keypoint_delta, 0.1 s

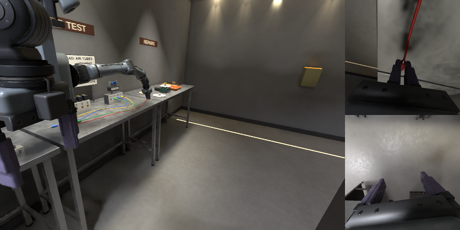R -205 173 223, 0 100 0, 20 0 98, 94. L -229 417 1602, 12 91 39, -96 0 28, 14. Base. Camera 470, 2 35 94, 100 -7 0

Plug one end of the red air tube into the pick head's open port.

R500500500 L480464497497500496471500510
